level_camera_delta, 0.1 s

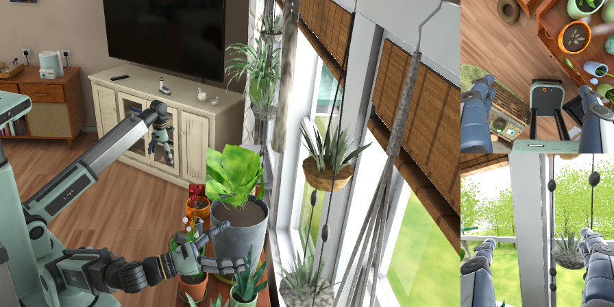R 28 681 783, 94 -20 29, 29 -1 -96, 126, tips 0 -75 146, 12 74 147, -12 74 147. L -291 958 1697, 0 100 0, 72 0 -70, 126, tips 0 75 145, 12 -74 147, -12 -74 147. Camera 1258, 2 48 88, 100 -3 0

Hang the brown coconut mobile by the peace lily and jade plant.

R546485452501522493500t500500500i500500500m500500500
